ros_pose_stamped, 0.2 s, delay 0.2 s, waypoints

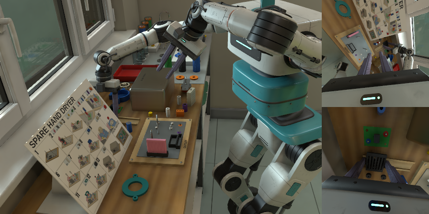R 623 -330 20, 11 17 -98, -83 56 0, 78. L 422 -43 309, 40 -40 -82, 58 -59 57, 30. Base. Camera 712 955 764, -22 -84 -50, -95 30 -8
right_pose: {position: {x: 0.6233, y: -0.3297, z: 0.0199}, orientation: {x: -0.468, y: 0.878, z: 0.050, w: 0.091}}
right_gripper: {position: 0.0777}
left_pose: {position: {x: 0.4216, y: -0.0431, z: 0.3093}, orientation: {x: 0.883, y: 0.362, z: 0.114, w: 0.276}}
left_gripper: {position: 0.0297}
base: {forward: 0.0000, left: 0.0000, turn_left: 0.000}

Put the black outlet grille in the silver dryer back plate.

right_pose: {position: {x: 0.6232, y: -0.3292, z: 0.0206}, orientation: {x: -0.468, y: 0.878, z: 0.049, w: 0.091}}
right_gripper: {position: 0.0597}
left_pose: {position: {x: 0.4220, y: -0.0429, z: 0.3083}, orientation: {x: 0.883, y: 0.363, z: 0.112, w: 0.276}}
